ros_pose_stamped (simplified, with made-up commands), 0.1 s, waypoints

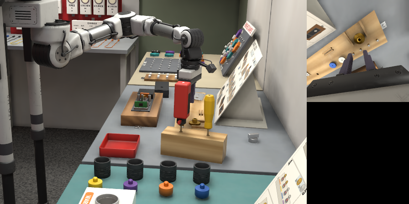R 723 32 959, 0 1 -100, -34 -94 -1, 31. Base. Camera 719 -1506 1405, -8 96 -28, 100 9 2
pose: {position: {x: 0.7227, y: 0.0324, z: 0.9595}, orientation: {x: -0.985, y: 0.172, z: 0.000, w: 0.006}}
gripper: {position: 0.0308}
base: {forward: 0.0000, left: 0.0000, turn_left: 0.000}

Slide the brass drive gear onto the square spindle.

pose: {position: {x: 0.7453, y: 0.0132, z: 0.9349}, orientation: {x: -0.984, y: 0.178, z: -0.004, w: 0.006}}
base: {forward: -0.0002, left: -0.0002, turn_left: 0.000}
